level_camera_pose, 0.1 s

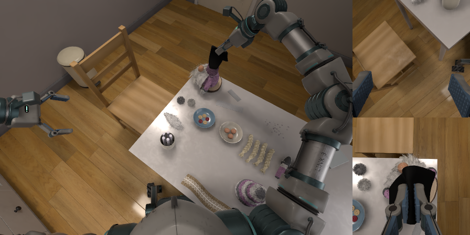R 187 472 541, -44 86 26, 53 1 85, 7. L -340 445 220, 51 80 32, 22 24 -94, 96. Base. Camera 705, 0 90 43, 100 0 0
R547618385456586526553501585007 L415611305551580532522524406096 B500500500

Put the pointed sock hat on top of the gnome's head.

R547623386458586527554500584005
